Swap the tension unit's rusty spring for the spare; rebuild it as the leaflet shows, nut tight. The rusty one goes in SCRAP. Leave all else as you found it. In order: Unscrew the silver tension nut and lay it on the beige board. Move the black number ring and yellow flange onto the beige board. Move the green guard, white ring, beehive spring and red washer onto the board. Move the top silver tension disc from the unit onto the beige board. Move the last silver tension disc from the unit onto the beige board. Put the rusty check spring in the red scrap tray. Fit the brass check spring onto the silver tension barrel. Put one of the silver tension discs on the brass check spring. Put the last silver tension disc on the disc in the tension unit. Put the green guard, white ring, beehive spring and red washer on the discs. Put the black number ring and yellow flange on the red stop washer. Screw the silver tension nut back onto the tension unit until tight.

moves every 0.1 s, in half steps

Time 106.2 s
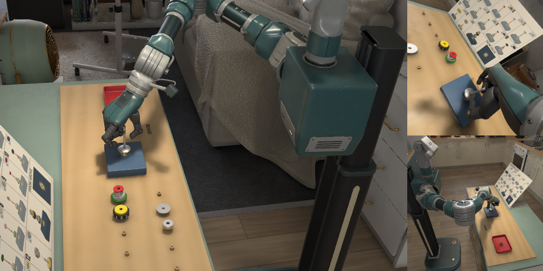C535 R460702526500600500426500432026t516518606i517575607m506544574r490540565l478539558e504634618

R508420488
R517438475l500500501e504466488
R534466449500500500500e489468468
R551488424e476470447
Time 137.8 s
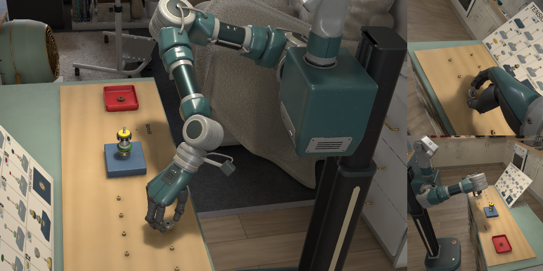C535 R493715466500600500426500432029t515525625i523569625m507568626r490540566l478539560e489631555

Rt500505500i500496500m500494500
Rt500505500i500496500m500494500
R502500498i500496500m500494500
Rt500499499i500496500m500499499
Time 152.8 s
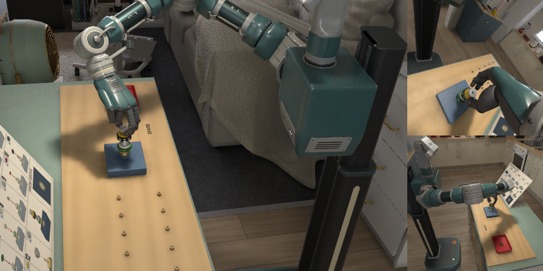C535 R461691525500600500570500429031t516523625i524569626m506569625r490542558l478541553e495624596

R504500500r500497504l501499506
Rr500498504l500499504
hold
hold
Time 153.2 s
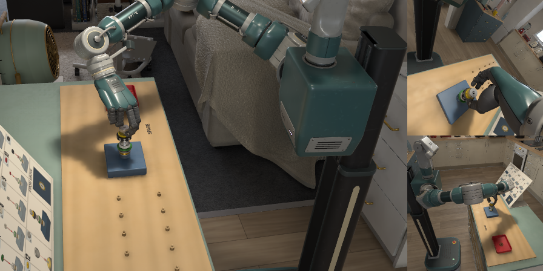C535 R461692526500600500570500429033t515523625i524571626m506570625r490539564l478539558e496624596

R502498500502450500500r500500502l501500501
R502500500502400500500
R500502494500380500500r500501501
R502500494500378500500r500501501
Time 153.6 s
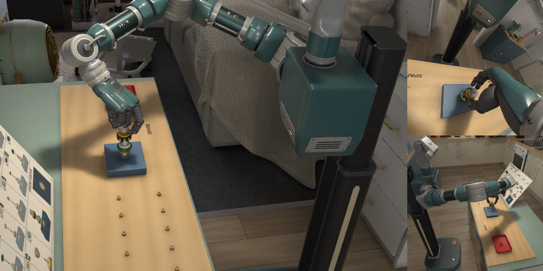C535 R460692526499600500597500477033t515523625i524571626m506570625r490539565l479539559e490628584

R504498498500376500500e487502415
R504498498502376500500
R502498498502378500500
R502500496502378500500
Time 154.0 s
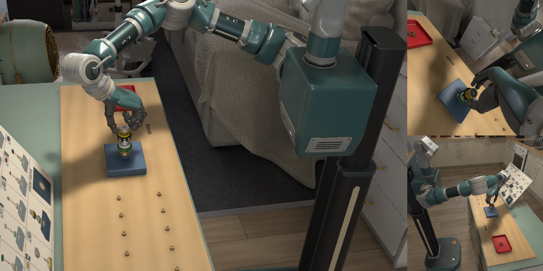C535 R461692526500600499579501562033t515523625i524571626m506570625r490540566l479539559e489627571

R502500498502376500500e511474486
R504498498502376500500
R504496498500378500500e519456519
R502498498500378500500e525448529
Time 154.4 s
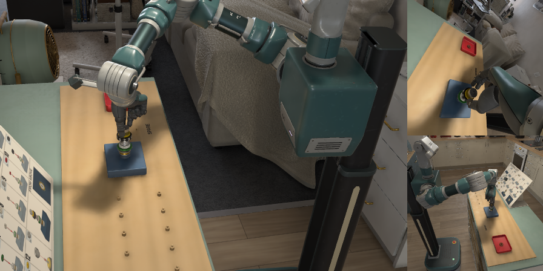C535 R461692526500600500500500600033t515523625i524571626m506570625r490540566l479539559e492620571

R504500498500378502500
R504500498500380500500
R502498498500380500500
R502498498500380500500
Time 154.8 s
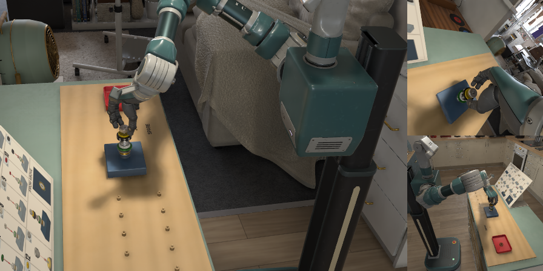C535 R461692526500600500422500563033t515523625i524571626m506570625r490540566l479539559e497615586

R504498498500380500500
R504498498498380500500
R504498498498388500500
R502500500498398500500e535536587
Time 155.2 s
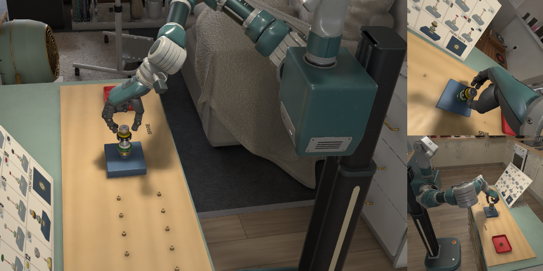C535 R461691526500600501402500481033t515523625i524571626m506570625r490540566l479539559e503621608

R502500498498408500500t500507500i500493500m500495500
R500498498498418500500t500511500i500489500m500489500
R500498500498426500500t500505499i500497499m500498500
R500500500498436500500t500502500i500497500m500501500
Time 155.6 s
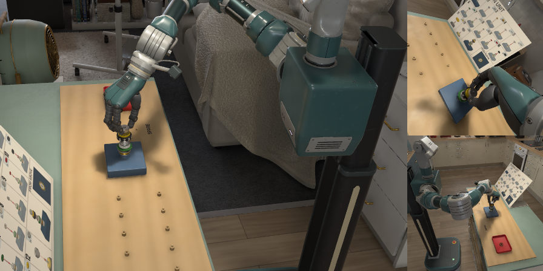C535 R461691526499600501432501427019t515530625i524563626m506565626r490540566l479539559e507627619

R500500500498464500500t500502499i500497499m500498499
Rt500509498i499493499m500494499r500500499l500500499
Rt501512497i499492498m500492498r500500497l500500497
R502500498500510498500t500509498i499494499m500496499
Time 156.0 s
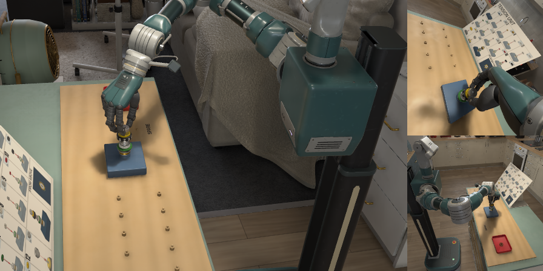C535 R461691526499600500445500417018t515530624i524563626m507563625r490540565l479539558e507630620

R502500498500536498500t501511497i499494498m500496498r500500497
R504500498500562500500r500500497l501501498e496486488
R504500498500576500500m499495498l501501498e487498483
R502500498500586500500t501511497i499494498m499494498r500500497l501501498
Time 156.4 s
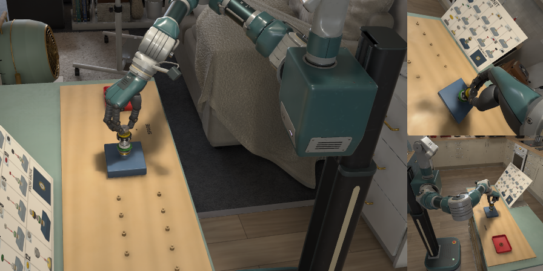C535 R461692526500600500417500444017t515531624i524562625m507564625r490540561l479540555e506628617

R500500498502596500500t502512497i499493498m499493498r500500497l500500498
R500500498502606500500t502513496i499492498m500492497l500500498
R500500498500614500500t501511497i499493498m500494498r500501497l500500498e462466400
R502500500502618500500t501513496m500493498l500501498
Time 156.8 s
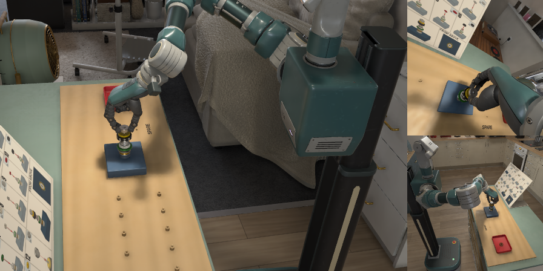C535 R461692525500600499401501516016t515531624i524561625m506563625r490540558l479540553e499622601

R502500500502620500500t501514496
R502500500502622500500r499501499e472498397
R502500500502622500500l500501499e486488399
R502500500502620500500
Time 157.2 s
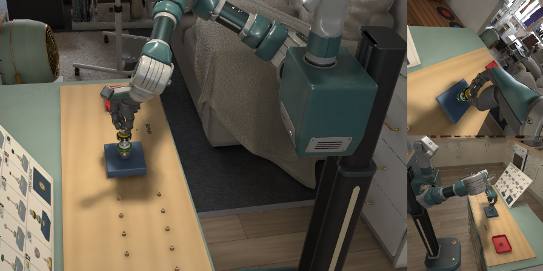C535 R461692525500600500450500587016t515531624i524561625m506563625r490541557l478541551e493619579

R502500500502620500500i498494498r500502499
R502500500500620500500
R502500500500620500500
R504500500500620500500
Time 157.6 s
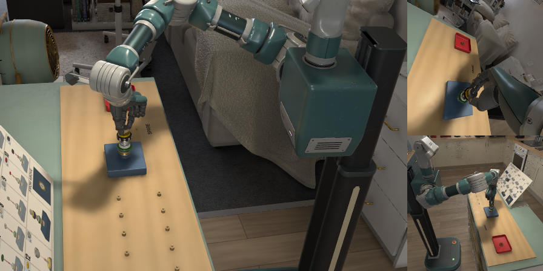C535 R460691526500600500536500593016t515531624i524561625m506563625r490543556l478542551e490625570

R504500500500620500500
R504500500500620500500
R504500500500620500500e497514538
R504500500500620500500
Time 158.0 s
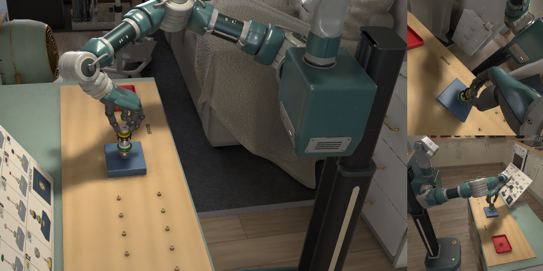C535 R460692526500600500595500531016t515531624i524561625m506563625r490543556l478542551e489629575

R504500498500620500500
R504500498500620500500
R504500498500620502500t502514496m500493497e529484593
R502500498500592502500t501507498i500497499m500497498
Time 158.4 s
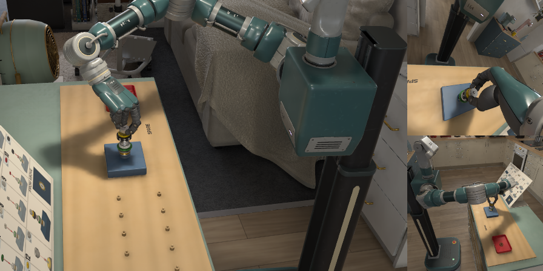C535 R461692526500600501584500446016t515531624i524561625m506563625r490543556l478542551e493628592

R502498498498550502500t500499500i500501500m499500500
R502500498498518502500m500501500
Rt500498500i500502500m500501500
Rt500498500i500502500m500502500
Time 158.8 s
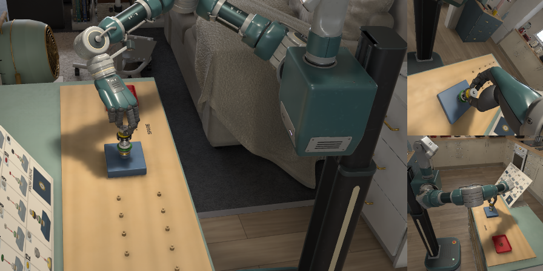C535 R461692526500600500570500428021t514528624i524563625m506565625r490543556l478542551e495626598

Rt500497500i500503500m500503500
Rt501494500i500507500m500506500r500499502l500499501
Rt501495500m500504500r500498506l501498505
Rr500498504l500498504
R502498498500488500500t500499500r500497504l501498506
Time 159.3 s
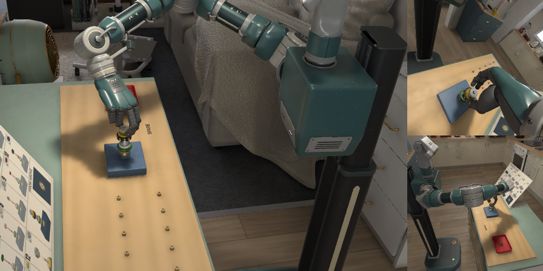C535 R461692526500600500570500429032t515523624i524570625m506570626r490541560l478540554e495626598

R502498498502446500500r500498504
R502500496502402500500l501499504
R502502494500382498500e468518399
R502500496500378498500r500500502
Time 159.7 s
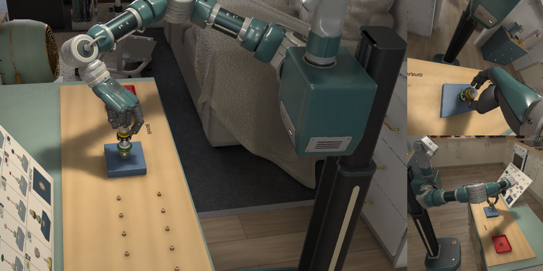C535 R460692526500600500598500480032t515523624i524570625m506570626r490539564l479539559e490629584

R504498498502376500500r500501501
R504500498502376500500r500501501
R502500498502378500500r500501501e502488450
R502498498502378500500
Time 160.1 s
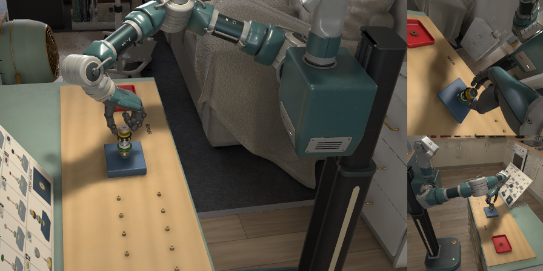C535 R460692526500600500577500564032t515523624i524570625m506570626r490540565l479539559e489629571

R504498498500378500500e515456481
R504498498500378500500
R504498498502378500500e519456519
R502498498502378500500
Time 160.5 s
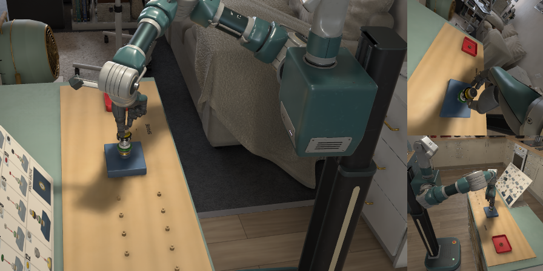C535 R461692526500600500498500600032t515523624i524570625m506570626r490540566l479539559e492620571

R502498498500378500500
R504500498500378500500
R504500498500380500500
R504498498498380500500
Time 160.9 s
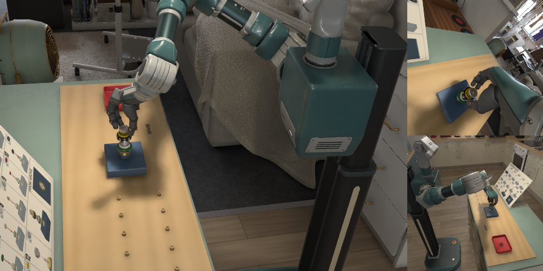C535 R461692526500600501421500561032t515523624i524570625m506570626r490540566l479539559e496616586

R504498498498380500500
R504498500498380500500
R502498498498388500500
R502498500498396500500t500501500i500499500m500498500e535538585
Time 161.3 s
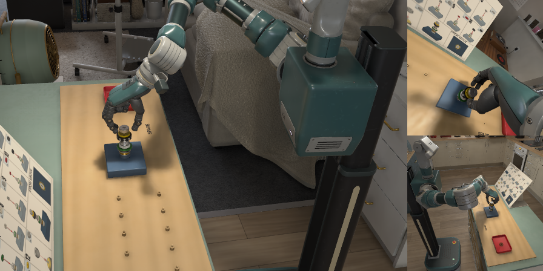C535 R461692526500600501402501479032t515523624i524570625m506570626r490540566l479539559e503623609

R502500498498406500500t500507500i500494500m500493500
R500498498498418500500t500509500i500492500m500492500
R498500500498424500500t500505499i499498500m500498499
R500500500498442500500t500502500i500498500m500500499
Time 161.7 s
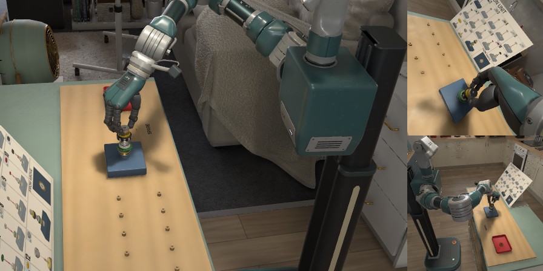C535 R461692526500600501435501424020t515530624i524564625m506565626r490540566l479539559e507629619

R500498500498472500500t500499500i500495500
Rt500498500i500495500
Ri500497500
Rt500505499i499499499m500499500
